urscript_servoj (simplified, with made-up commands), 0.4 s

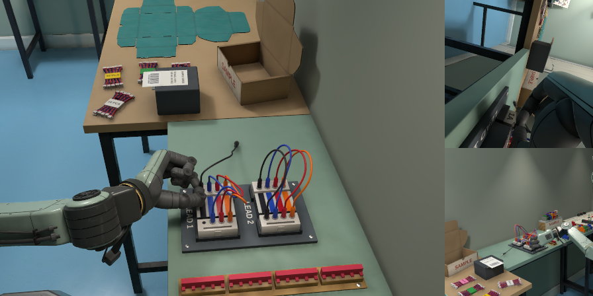R joints 18 -10 118 65 -78 -139, 539 69 44, 89 20 -42, -21 98 2, 0, tips 22 46 129, 24 68 131, 8 54 76, -13 52 67. Torso joints 557. Base. Camera 516 -525 633, 8 77 -64, 100 -9 1
servoj([0.3183, -0.1674, 2.0596, 1.1422, -1.3697, -2.4285])
rq_move(255)
set_thumb([0.022, 0.046, 0.129])
set_index([0.024, 0.068, 0.131])
set_middle([0.008, 0.054, 0.076])
set_ring([-0.013, 0.052, 0.067])
set_torso([0.557])
set_base([0.000, 0.000, 0.0000])

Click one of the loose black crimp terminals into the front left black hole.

servoj([0.3201, -0.1984, 2.1973, 1.0657, -1.4145, -2.2041])
rq_move(241)
set_thumb([0.022, 0.038, 0.129])
set_index([0.023, 0.075, 0.130])
set_middle([0.008, 0.053, 0.081])
set_ring([-0.013, 0.050, 0.072])
